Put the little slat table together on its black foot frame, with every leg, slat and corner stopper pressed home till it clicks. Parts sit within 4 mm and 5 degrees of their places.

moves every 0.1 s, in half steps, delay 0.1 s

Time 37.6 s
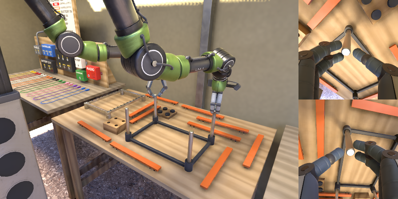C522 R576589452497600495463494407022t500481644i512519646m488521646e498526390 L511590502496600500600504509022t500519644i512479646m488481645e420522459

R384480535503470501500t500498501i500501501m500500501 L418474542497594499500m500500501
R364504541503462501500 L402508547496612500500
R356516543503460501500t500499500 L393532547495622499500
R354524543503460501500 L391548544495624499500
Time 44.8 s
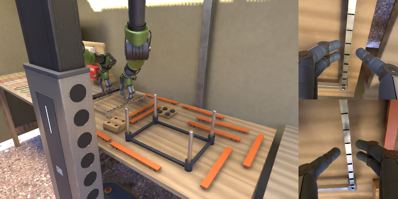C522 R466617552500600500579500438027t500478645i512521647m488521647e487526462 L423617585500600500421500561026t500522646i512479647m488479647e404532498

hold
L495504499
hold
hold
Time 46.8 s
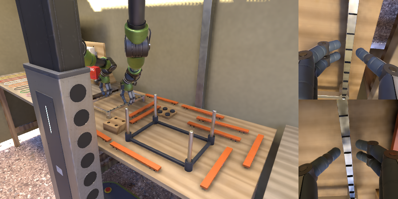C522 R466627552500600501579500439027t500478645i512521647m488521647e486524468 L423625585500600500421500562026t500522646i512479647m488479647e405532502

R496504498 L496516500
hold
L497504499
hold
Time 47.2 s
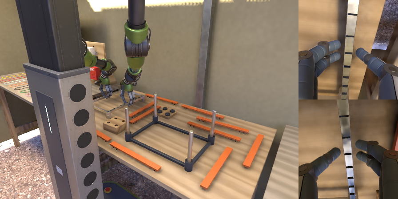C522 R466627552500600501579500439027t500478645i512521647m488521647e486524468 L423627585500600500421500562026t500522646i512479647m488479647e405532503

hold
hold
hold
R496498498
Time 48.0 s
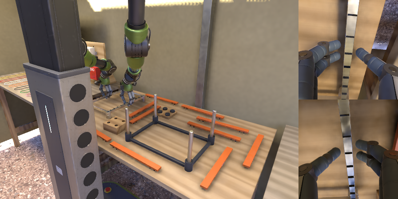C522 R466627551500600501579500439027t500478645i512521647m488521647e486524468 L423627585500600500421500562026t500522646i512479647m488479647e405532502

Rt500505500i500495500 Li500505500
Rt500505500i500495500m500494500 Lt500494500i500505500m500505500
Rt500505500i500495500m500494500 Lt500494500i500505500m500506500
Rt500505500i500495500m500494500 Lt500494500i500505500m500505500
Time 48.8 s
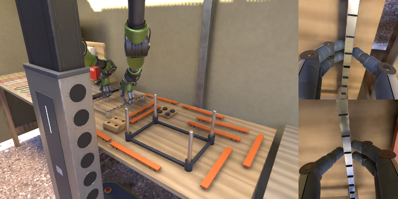C522 R466627551500600499579500438011t500484646i512512647m488513647e486524468 L423627585500600500421500561010t500514646i512487647m488487647e405532503

R497498499t500526486i500482490m500480490 L497500499t500471483i500521489m500522489
R497488499t500528484i500479489m500478489 L497490499t500472484
R499476498t500526485i500480490 L500478500
R508460491500506500500t500526486 L512462497500504500500
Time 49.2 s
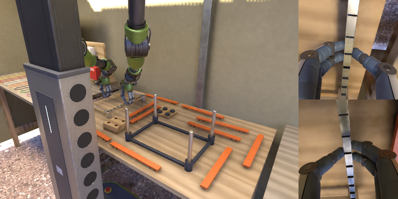C522 R466626551500600499579499438008t500487644i512512646m488512646e486524467 L423626585500600500421500561008t500512645i512488646m488488646e405532502

R520446479500512500500 L533448497500510500500
R543432462500522500500 L569436492500522500500
R563426445500530500500 L602428490500532500500
R578424435500538500500 L631426487500540500500
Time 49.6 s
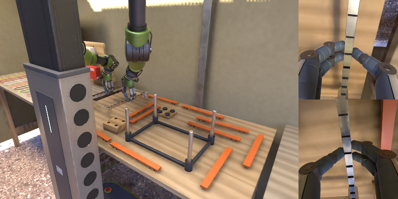C522 R472616547500600499573500432008t500487644i512512646m488512646e488529454 L432617585500600500427500568008t500512645i512488646m488488646e404532499

R584424429500542500500 L645426483500542500500
R585428428499544498500 L654430483500544500500
R585430431499546498500 L656432482499544498500
R582432434499546498500 L657434481499546498500
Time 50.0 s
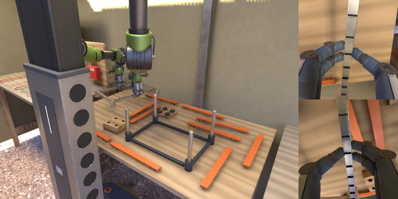C522 R485605536499600500555500417008t500487644i512512646m488512646e491532436 L455605582499600500444499583008t500512645i512488646m488488646e407532502

R581434437499546498500 L659434480499546498500
R581436437499544498500 L660434477499544498500
R578436439499544498500 L660436473500544500500
R577436442499544498500 L658436469500544500500
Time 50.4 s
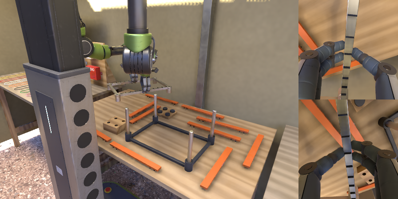C522 R499594526499600500533500406008t500487644i512511646m488511646e490532424 L480595578500600500466500594008t500512645i512487646m488487647e416531507

R574436444499544498500 L657436468500544500500t500474486
R574436448499542498500 L657436468499544498500
R573438451499542498500 L656436466501542497500
R569440456499540498500 L649438465501540497500
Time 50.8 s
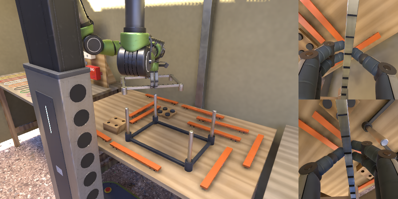C522 R510585519499600499514500401008t500487644i512511646m488511646e488531418 L502587574499600500486500599008t500512645i512487646m488487646e425528511

R563446461501538497500 L636444468501538497500
R549456469499530498500 L611454473500532500500
R535468477499524498500 L582466478500524500500
R517480486499514498500 L549478488
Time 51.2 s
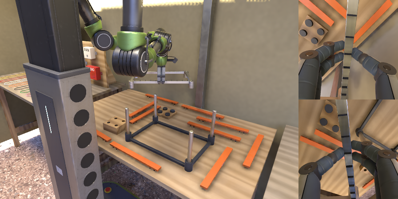C522 R521577513499600499493499400008t500487644i512511646m488511646e485531415 L525578568499600500507501600008t500512645i512487646m488487647e441522514

hold
hold
R496500500
hold
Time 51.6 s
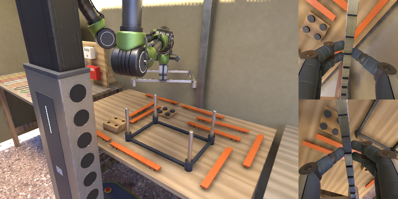C522 R522575512500600499489499401008t500487644i512511646m488511646e484531415 L528576567499600499510501600008t500512645i512487646m488487647e443521515

hold
B498500496
L495500503 B492501487
B482502472
B471504456
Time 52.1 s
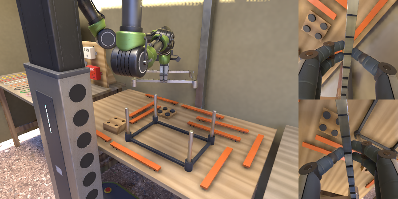C522 R524576509499600499487499401008t500487644i512511646m488511646e482530411 L531577564499600499513501599008t500512645i512487646m488487647e443522513

B460507440
B451509429
Lt500475486i500522489m500523489 B441515418
B434523408
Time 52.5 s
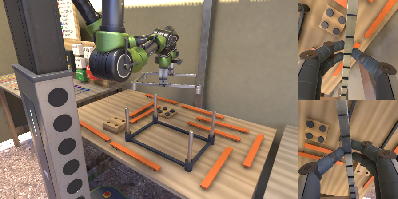C522 R521575480500600499471499404008t500487644i512511646m488511646e465530392 L537576533499600500528501596008t500512645i512487646m488487646e444521498

B439520409
B449511421
B456507429
B463505437
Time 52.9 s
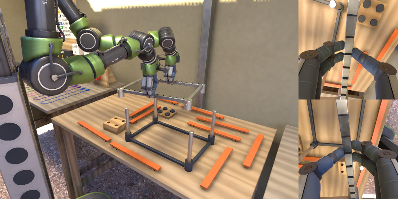C522 R502574447501600499449500414008t500487644i512511646m488511646e432531376 L530575495501600499550500586008t500512645i512487646m488487646e438520482

L531512498501500502500 B471502447
B479501460
B486500474
hold
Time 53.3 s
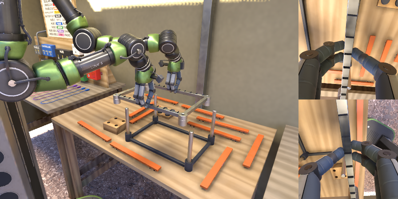C522 R499576429499600500439499421008t500487644i512511646m488511646e417531369 L533577473499600500561500579008t500512645i512487646m488487646e436519473

hold
hold
hold
hold
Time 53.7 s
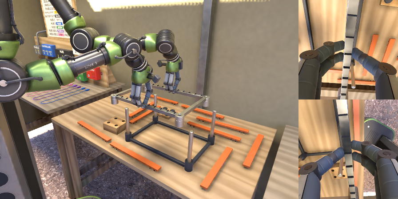C522 R498576430500600499438499421008t500487644i512511646m488511646e416531369 L532577474500600499561501579008t500512645i512487646m488487646e436519473

hold
hold
hold
hold
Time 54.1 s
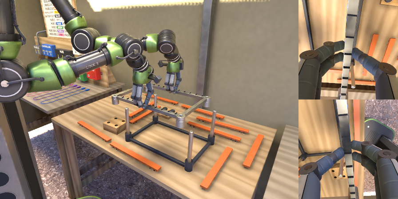C522 R498576429500600499438499421008t500487644i512511646m488511646e416531368 L532577473500600500561500579008t500512645i512487646m488487646e436520473

hold
hold
hold
hold
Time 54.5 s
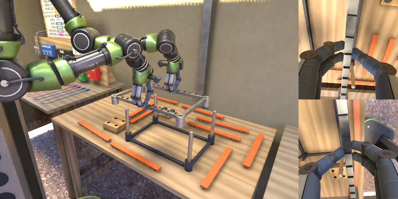C522 R498576430499600499438499421008t500487644i512511646m488511646e416531368 L532577473500600500561501579008t500512645i512487646m488487646e436520473

hold
R520502507 L522502506
R546508515 L547508514
R565512520502502499500 L567510519
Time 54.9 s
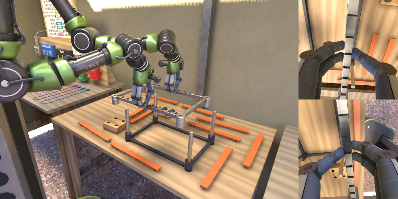C522 R500576430500600499438499421008t500487644i512511646m488511646e418531370 L534577473500600500561500579008t500512645i512487646m488487646e439518473

R566514522 L568512521502502499500
R547510514 L547508514
L523502508
hold
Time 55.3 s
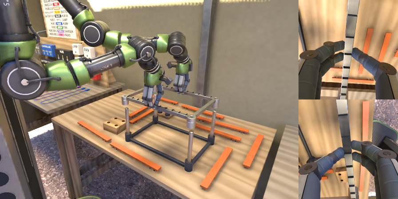C522 R510578433499600500438499422008t500487644i512511646m488511646e425532374 L544579476499600500562500579008t500512645i512487646m488487646e447512473

Lt500475487
Rt500525487m500477489
hold
R499502503 L499502503
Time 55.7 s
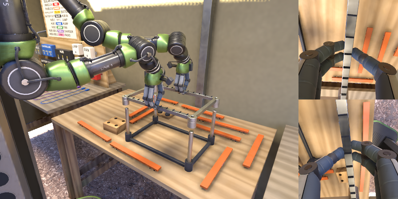C522 R509578432500600500438500422008t500487645i512511646m488511646e425532374 L543579476500600500562500579008t500512645i512487646m488487646e447512473

R500512504 L500514504
R499524505 L500526504
R499534505 L500536504
R498538504 L498538504
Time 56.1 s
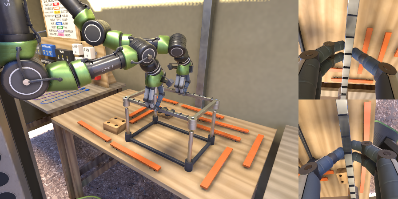C522 R510581433500600500438500422008t500487645i512511646m488511646e425532375 L544582476500600500562500579008t500512645i512488646m488488646e448511473

R498538501 L497538502
R497536499 L498536501
R497532499 L498532501
R496526500 L498528501
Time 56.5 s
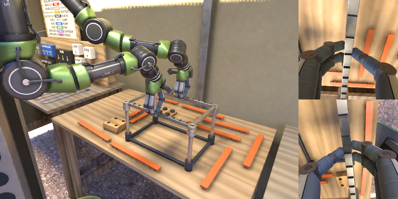C522 R510587433499600500438500422008t500487645i512511646m488511646e425532375 L544588477500600500562500579008t500512645i512488646m488488646e450510473

R498518501
L498508501
hold
hold
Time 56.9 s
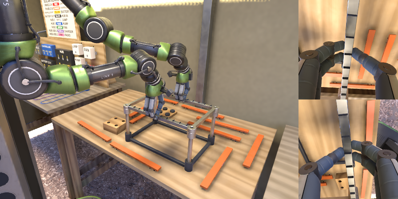C522 R510589433500600500438500422008t500487644i512511646m488511646e425532375 L544590477500600500562500579007t500512645i512488646m488488646e451509473

hold
Rt500519491i500485494m500483492 L498504501t500481491i500517492m500518492
Rt500507497i500495498m500494498 Lt500493498i500506498m500506498
Rt500499500i500501500m500501500 L498502501t500501500i500499500m500499500
Rt500498500i500502500m500502500 L498500501t500502500i500498500m500498500
R498490501t500497500i500503500m500503500 L498490501t500503500i500497500m500498500
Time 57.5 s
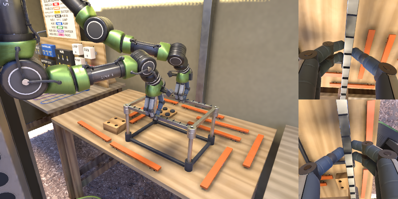C522 R510590433500600500438500422012t500484645i512513646m488514647e425532375 L544590477500600500562500579012t500514645i512485646m488485647e451509473

R498474501t500496500i500504500m500504500 L498472501t500504500i500497500m500497500
R495456499t500494500i500507500m500507500 L485450506499492498500t500507500i500494500m500494500
R487446494 L464434514499482498500m500494499
R475448484t500497501 L420434530499464498500i500497500m500496500
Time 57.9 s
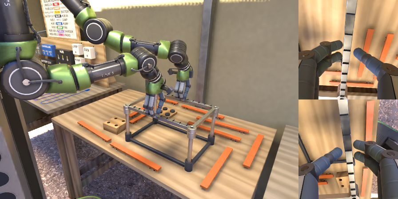C522 R510585433500600500438500422023t500479645i512519646m488520647e424532374 L543585477501600500559499581023t500520645i512480646m488480647e447512473

R463456475 L381442541498444497500t500502500m500499500
R453474470 L343460549497428495500
R449490467 L325476550494416494500
R449508467500500500500 L316494548493410492500
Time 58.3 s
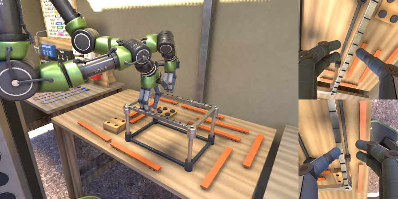C522 R504580429500600500438500422026t500478646i512521646m488521647e418531371 L523577484504600499530500596026t500522645i512479647m488479647e429523476

R450522469 L314510545492406491500
R455536473 L314532538491402492500
R457546477 L317550531488400491500
R459556480 L326574522487398489500
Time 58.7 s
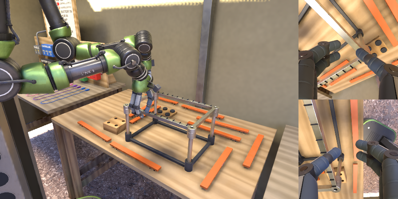C522 R496584424500600500438500422026t500478646i512521646m488521647e411530366 L495580490511599497479505598026t500522645i512479647m488479647e406530479

R460560482502500499500 L335594514484394488500
R464566486 L344610502482390489500
R466570489 L353618492481386490500
R472572495 L360614481479384496500
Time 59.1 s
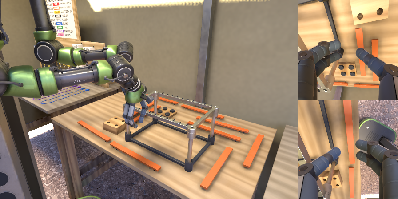C522 R491594422500600501438501422026t500478646i512521646m488521647e406528363 L471596491520598497430516569026t500522645i512479647m488479647e386532480

R475574501 L367606473478380501500
R481574507 L377590467479380507500
R484572509 L384578463480378514500
R488572511 L393564458481378520500
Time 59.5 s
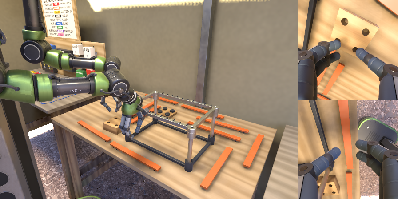C522 R487606423500600501438501422026t500478646i512521646m488521647e407528362 L451611487520598499403520511026t500522645i512479647m488479647e374531479

R489570513498502501500 L401554456483380523500
R492568514 L408542456486384524500
R493560516 L418534457491392524500
R494550513 L432526465494410522500
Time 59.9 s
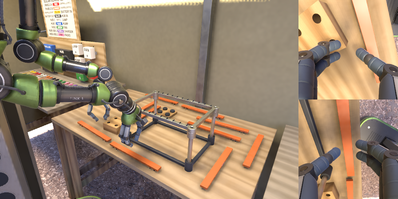C522 R486617425500600500437500422026t500478646i512521646m488521647e410529364 L436619480508600500414507449026t500522645i512479647m488479647e368529477

R493538508 L449518472498432517500
R496522505 L468512484499458510500
hold
L494502497
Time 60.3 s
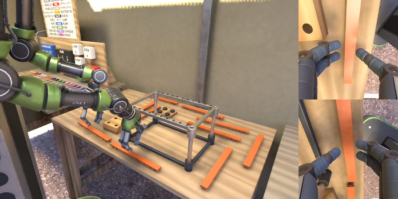C522 R486621426500600500437500422026t500478646i512521646m488521647e412530364 L429622477500600501433501426026t500522645i512479647m488479647e365529475

hold
R500500500
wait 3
L499498498
hold
hold
L499498498
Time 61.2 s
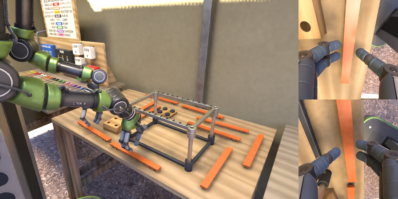C522 R486622426500600500437500422026t500478646i512521646m488521647e413530365 L429622477500600500433500425026t500522645i512479647m488479647e364528475

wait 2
Rt500502499m500499499 Lm500501500
Rt500508497i500495499m500494498 Lt500493498i500506498m500506498
Rt500504500i500498500m500497500 Lt500497500i500503500m500503500
Rt500505498i500496499m500496499 Lt500494499i500505499m500505499
Rt500514495i500489497m500489497 Lt500486494i500511496m500512496
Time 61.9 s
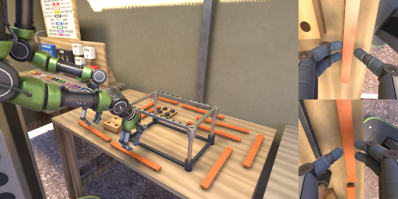C522 R486622426500600500437500422018t500483645i512519646m488518646e413530365 L429621476500600500433500426019t500518644i512482646m488482646e364528475

Rt500501500i500499500m500499500 Lt500499500i500501500m500501500
Rt500506499i500495499m500495499 Lt500494498i500505499m500505499
Rt500491503i500504502m500505502 Lt500508504i500495503m500494503
Rt500493503m500504502
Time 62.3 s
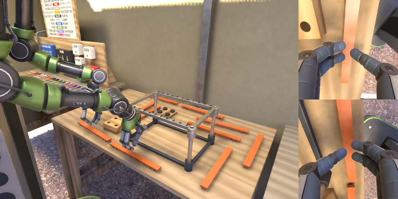C522 R486622426500600500437500422006t500489643i512513645m488512645e413530365 L429621476500600500433500426006t500511642i512488645m488488645e364528475

hold
hold
Li500499500
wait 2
R502506499498498501500 L497506499502500499500
R501514497497498502500 L494516501
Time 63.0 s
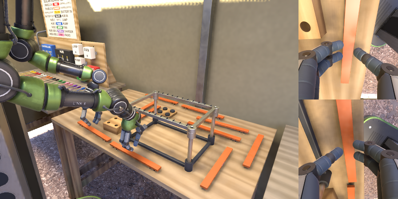C522 R486622426500600500437500422017t500482646i512516646m488516647e413530365 L429621476500600500433500426018t500518645i512483647m488483647e364528475

R501524497 L494526501503500498500
R499530498497500502500 L495534503
R500532500 L497536502
R500532500 L498534501
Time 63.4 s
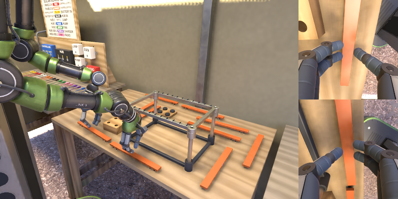C522 R486625426499600498438498422017t500482646i512516646m488516647e415530366 L428626477501600502433502426018t500518645i512483647m488483647e365529476

R500526500 L498528501
R500520500 L500520500
R500512500 L500512500
hold
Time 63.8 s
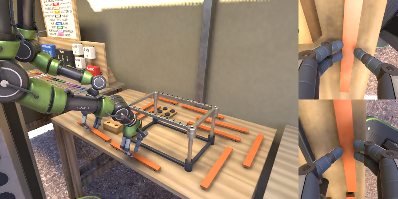C522 R486629426499600498438498422017t500482646i512516646m488517647e416531368 L428630477501600502433502426018t500518645i512483647m488483647e367529476

hold
hold
Rt500501499 Lt500496499i500503499m500504499
Rt500507498i500497499m500496499 L500502500501500497500t500495498i500504498m500505498
Li500504499
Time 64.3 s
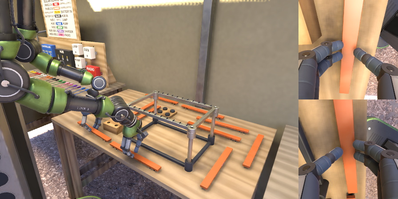C522 R486630426499600498438498422017t500482645i512516646m488517646e416531368 L428630477501600502433502426017t500517645i512484646m488484647e367529476

Rt500505498 L499500498
R497500499t500505498i500496499m500495498
Rt500505498i500496499
Ri500496499m500495499 L498500501
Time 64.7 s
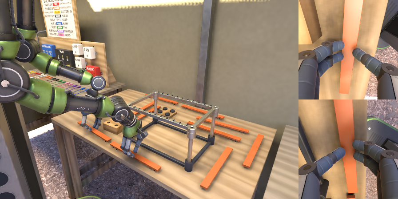C522 R486629426499600498438498422011t500487644i512515646m488514646e416531367 L428630477502600502433503426013t500515644i512485646m488485646e366529476

Rt500505499i500496499m500495499 Lt500496499i500504499m500504499
Rt500506498i500495498 Lt500496499m500504499
Rm500494498 Lt500495499i500504499m500504499
Rt500507497i500494498m500493498 Lt500495498m500505498
Rt500508497i500493498 Lt500494498i500505498
Rt500509496m500492497 Lt500493497i500506498m500506498
R499500498t500510496i500492497m500491497 L497500499t500492497m500507498
R499496498i500491497 L497496499i500507497
R499484498t500511495m500490496 L497484499t500491496i500508497m500508497
R499468498500498500500t500512494i500490496m500489496 L500470500500498500500t500490496m500509497
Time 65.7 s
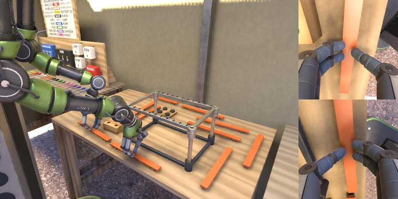C522 R486629426498600498438497422010t500487644i512514646m488514646e416531367 L428629477502600502433503426010t500514644i512486646m488486646e366529476

R499440491500490500500t500513494i500489496 L498446504500490500500t500489495i500509496
R498410480500480500500i500490496 L499426505500476500500t500488495m500510496
R483376471500460500500t500512495 L509402495498454501500t500489495
R464348470502442499500m500490496 L527386482498430501500
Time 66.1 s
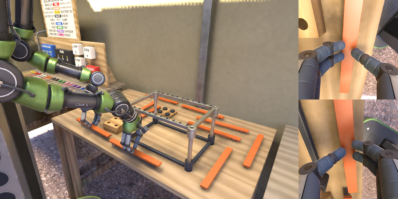C522 R486620424499600498442497418010t500487644i512514646m488514646e411530364 L428621478502600502439503421010t500514644i512486646m488486646e361527474

R446332474502424496500 L545374465497412499500
R436326481502410496500t500511495 L556368454496398500500m500509496
R434332494502398496500i500491496 L567362443496390500500i500509497
R440344509501390497500 L571358439496384500500t500490496
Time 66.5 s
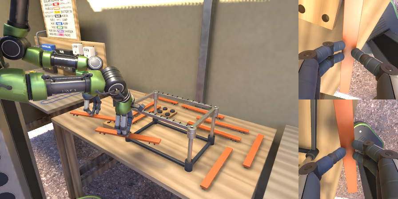C522 R478594420501600499478499402010t500487644i512514646m488514646e400526360 L435602473501600503481503402010t500514644i512486646m488486646e355525475

R456380532500386500500 L570362437496388500500
R474416552499390503500 L565372440495396499500
R489450557499406505500 L553396449495414499500
R497472548499428505500 L540422461495436499500
